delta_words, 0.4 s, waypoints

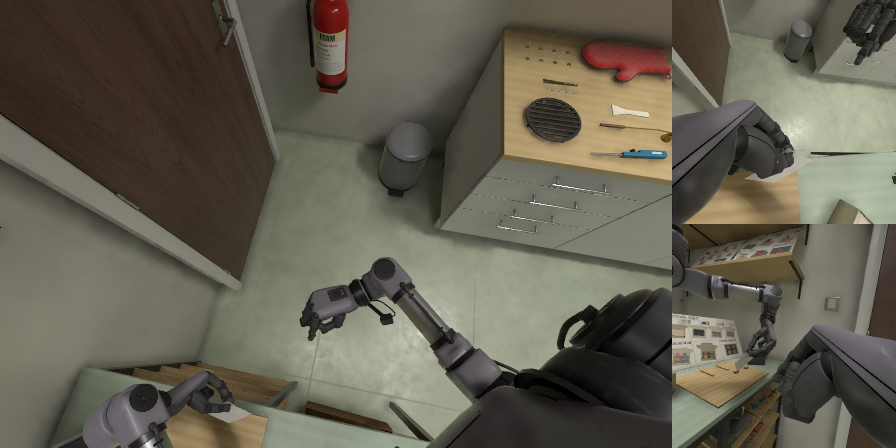R -58 792 31, -48 66 -58, -83 -55 5, 0, tips 21 44 81, 20 47 124, 5 43 74, -11 40 67, -27 38 60. L -246 815 -116, 63 63 -46, -4 -57 -82, 0, tips 15 -41 124, 21 -53 125, 5 -53 124, -12 -43 56, -28 -40 51. Base. Camera 990, 0 93 36, 100 0 0

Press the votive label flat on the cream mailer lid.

R right 0t500500500i500500500m500500500r500500500l500499500 L right 0 tipaway 0t501493498i499506497m500503498r500500500l500501501 B472512631
